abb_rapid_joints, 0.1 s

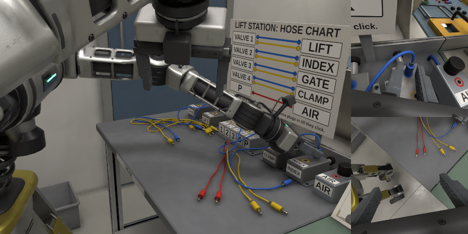R joints 134 68 -100 111 133 -85 -24, 358 -206 318, 10 51 -85, 96 -28 -5, 100. L joints 87 2 -117 46 38 -32 -96, 747 34 69, 87 -10 -48, -11 -99 0, 21. Torso joints 388. Base. Camera 287 -673 431, 12 94 -33, 99 -12 0
T_ROB_R: MoveAbsJ [134.3,68.4,-100.5,111.2,133.4,-85.1,-23.6], vmax, fine, tool0;
T_ROB_R: g_MoveTo 100.0;
T_ROB_L: MoveAbsJ [87.1,2.3,-117.1,45.7,37.9,-31.9,-95.6], vmax, fine, tool0;
T_ROB_L: g_MoveTo 21.1;
Set_torso [387.9];
Set_base [0.0,0.0,0.0];

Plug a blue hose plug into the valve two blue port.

T_ROB_L: MoveAbsJ [87.4,2.9,-117.1,47.0,37.4,-32.5,-94.9], vmax, fine, tool0;
T_ROB_L: g_MoveTo 27.1;
